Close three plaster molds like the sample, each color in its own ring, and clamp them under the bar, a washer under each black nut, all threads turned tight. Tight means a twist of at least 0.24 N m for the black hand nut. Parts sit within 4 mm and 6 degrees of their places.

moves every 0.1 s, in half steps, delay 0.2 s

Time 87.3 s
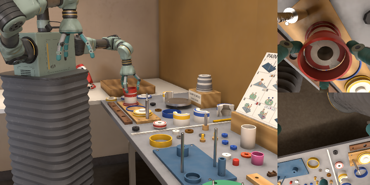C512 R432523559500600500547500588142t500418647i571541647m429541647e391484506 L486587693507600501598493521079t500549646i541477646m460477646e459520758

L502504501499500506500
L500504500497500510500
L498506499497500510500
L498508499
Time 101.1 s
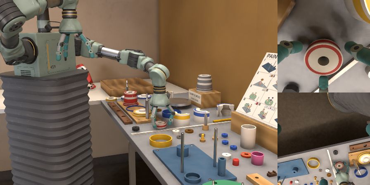C512 R431523559500600500547500588142t500418647i571541647m429541647e391484506 L524609593500600500600500495077t500547646i541477646m460476646e497539657

hold
Lt500496500i496502500m503502500
Lt500495500m504503500
Lt500495500i496502500m504503500
Lt500495500i496502500m504502500
Lt500495500i496502500m504502500
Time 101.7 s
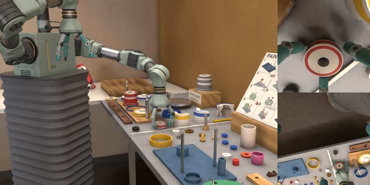C512 R431523559500600500547500588142t500418647i571541647m429541647e391484506 L524610593500600500600500495072t500544646i538478646m462478646e497539657

Lt500495500i496502500m504502500
Lt500495500i496502500m504502500
Lt500500501i496502500m504502500
Lt500499500i499501500m501500500
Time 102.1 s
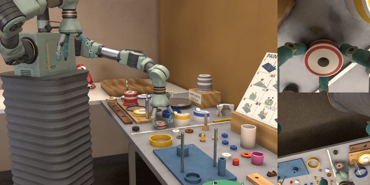C512 R431523559500600500547500588142t500418647i571541647m429541647e391484506 L524610593500600500600500495061t500537647i534480646m466481646e497539657

Lt500494498i493504498m507504498
Lt500488496i487508496m513508496
Lt500486495i483510494m517510494
hold
Lt500488497m516510495
hold
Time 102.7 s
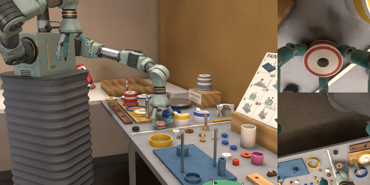C512 R431523559500600500547500588142t500418647i571541647m429541647e391484506 L524610593500600500600500495057t500535646i532481646m469481646e497539657

hold
L496486503
L496472503
L498446504
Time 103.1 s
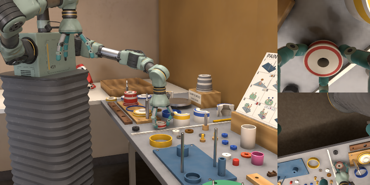C512 R431523559500600500547500588142t500418647i571541647m429541647e391484506 L524610593500600500600500495057t500536646i532482646m469482646e497539657

L498420504
L498392504
L497368505e511428506
L492354516
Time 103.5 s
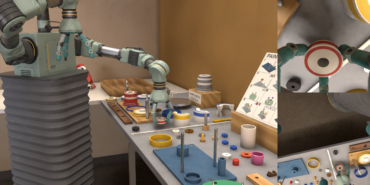C512 R431523559500600500547500588142t500418647i571541647m429541647e391484506 L524603593500600500600500495057t500536646i532482646m469482646e498536658

L488348530
L480360550502496501500
L472378569
L464406594501492503500
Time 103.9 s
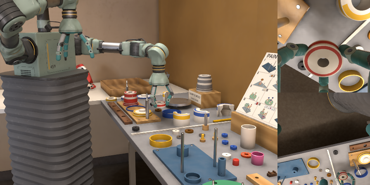C512 R431523559500600500547500588142t500418647i571541647m429541647e391484506 L524582595501600500600499495057t500536646i532482646m469482646e500524661

L456432613499492502500
L449462634499490502500
L443486649500490500500
L440506660500488500500
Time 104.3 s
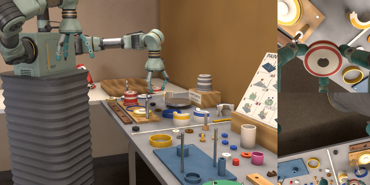C512 R431523559500600500547500588142t500418647i571541647m429541647e391484506 L519568608500600500600500499057t500536646i532482646m469482646e502515674

L436520667502488501500
L434528671502486501500
L434530671502488501500
L434532671502488501500
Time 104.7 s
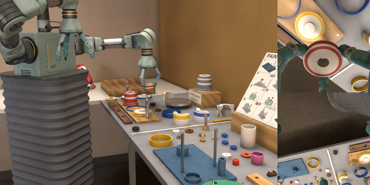C512 R432523559500600500547500588142t500418647i571541647m429541647e391484506 L510569631501600500600499504057t500536646i532482646m469482646e500516698

L434532671501488503500
L432532670501488503500
L433530668501486503500
L435528660502488501500
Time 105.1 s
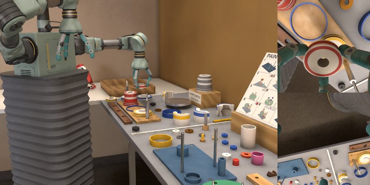C512 R432523559500600500547500588142t500418647i571541647m429541647e391484506 L501574657500600500599500511057t500536646i532482646m469482646e491519723

L442526648500488500500
L449522625500490500500
L457518602500492500500
L469512576
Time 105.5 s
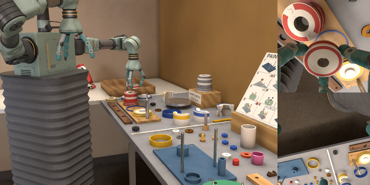C512 R432523559500600500547500588142t500418647i571541647m429541647e391484506 L492579680500600500599500517057t500536646i532482646m469482646e474521746

L475508555502496501500
L485504533
hold
L494498506
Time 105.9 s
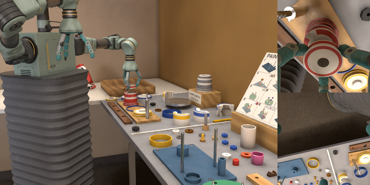C512 R432523559500600500547500588142t500418647i571541647m429541647e391484506 L488581692500600500598500520057t500536646i532482646m469482646e461520757

hold
hold
hold
hold
hold
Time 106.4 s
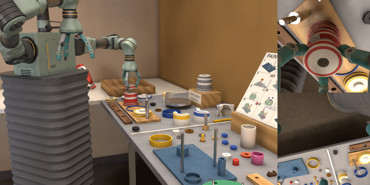C512 R432523559500600500547500588142t500418647i571541647m429541647e391484506 L487581694500600500598500521057t500536646i532482646m469482646e459519758

hold
L497498496
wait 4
L498506499501500494500
L496516498501500489500
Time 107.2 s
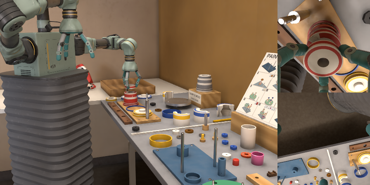C512 R432523559500600500547500588142t500418647i571541647m429541647e391484506 L487582693500600500598500521057t500536646i532482646m469482646e459519758

L496522498504500484500
L495522497504500484500
L495518497503500486500
L495514497501500489500
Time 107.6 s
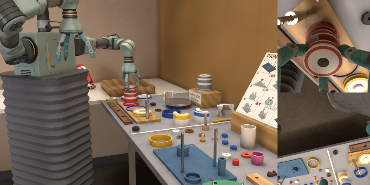C512 R432523559500600500547500588142t500418647i571541647m429541647e391484506 L487584693504600501598495521057t500536646i532482646m469482646e459520758

L492510498
L492504498
L494502499500500504500
L498500499499500511500
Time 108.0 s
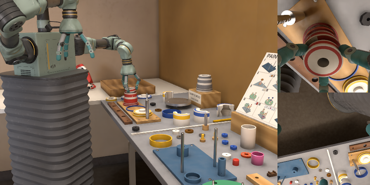C512 R432523559500600500547500588142t500418647i571541647m429541647e391484506 L487587693510600502597490520057t500536646i532482646m469482646e459520758

L502502501496500516500
L504504500496500516500
L504504500496500512500
L502504501
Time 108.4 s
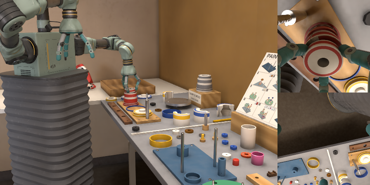C512 R432523559500600500547500588142t500418647i571541647m429541647e391484506 L487587693505600501598495521057t500536646i532482646m469482646e459520758

hold
hold
L496498498
hold
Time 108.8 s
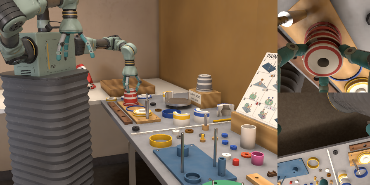C512 R432523559500600500547500588142t500418647i571541647m429541647e391484506 L487588693501600500598499521057t500536646i532482646m469482646e459520757

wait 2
Lt500493498i492505498m508505498
L498496499t500499500i499500500m501500500
Lt500502500i501499500m499499500
Lt500503500i502499500m498499500
L497494501t500504500i503498500m497498500
Lt500508500i507496500m493496500
L497490501t500507500
L496486498t500505500
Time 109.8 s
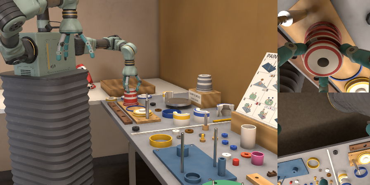C512 R432523559500600500547500588142t500418647i571541647m429541647e391484506 L487588693501600500598499521063t500539646i535480646m466480646e460520757

L496474498
L496464498t500501500
L498454499m499500500
L498450499499500502500
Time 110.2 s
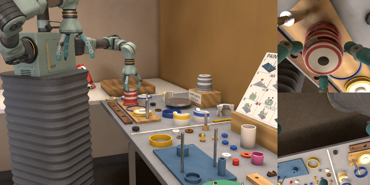C512 R432523559500600500547500588142t500418647i571541647m429541647e391484506 L487587693501600500598499521076t500546646i541477646m460477646e459520758

L497456501
L498466499
L497478501
hold
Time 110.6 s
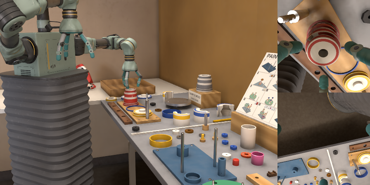C512 R432523559500600500547500588142t500418647i571541647m429541647e391484506 L487580693500600500598500521077t500546646i541477646m460477646e459519758

hold
hold
hold
L498486499t500492500i493504500m507504500
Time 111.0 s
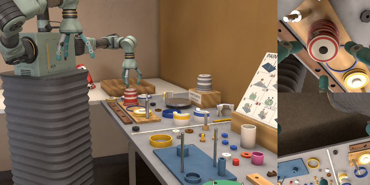C512 R432523559500600500547500588142t500418647i571541647m429541647e391484506 L487578693500600499598500521077t500546646i541477646m460477646e459519758

L502474501500498500500t500488500i490506500m510506500
L507464504500494500500t500488500i490506500m510506500
L517460511500490500500t500490500i490506500m510505500
L533464522502480501500t500495500i496502500m504502500
L555472536502468501500t500497500i496502500m504502500
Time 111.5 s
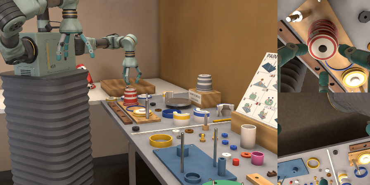C512 R432523559500600500547500588142t500418647i571541647m429541647e391484506 L488575694500600499598500522055t500534646i531482646m469482646e459519758

L585492554500452500500t500498500
L610512570501438498500t500494498i492504498m508505498
L628534584501428498500t500498500i498501500m502501500
L637552591503424499500t500501501i500500501m499500501
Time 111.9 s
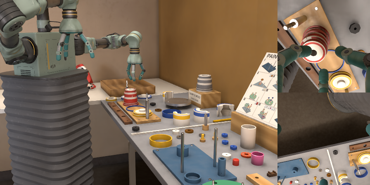C512 R432523559500600500547500588142t500418647i571541647m429541647e391484506 L497572699499600499593501538044t500529646i527485646m474485646e459518758

L641562593501422498500t500503501
L641568593501422498500
L634568589501426498500
L624564582503430499500
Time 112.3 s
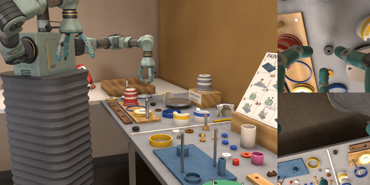C512 R432523559500600500547500588142t500418647i571541647m429541647e391484506 L517579712499600499572501570042t500529647i525485647m475486647e461519756

L606554570503440499500e560516451
L585544557504450497500e556518450
L563532543502462496500e544514460
L545520531502474496500e533514468
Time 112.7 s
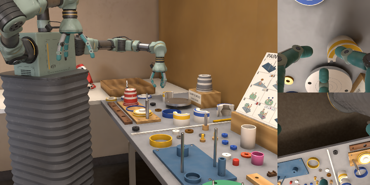C512 R432523559500600500547500588142t500418647i571541647m429541647e391484506 L536589724498600499543501590043t500530646i525485647m475486647e470523750

L526512519501484498500e524510476
L511504508501492498500e514502487
hold
hold
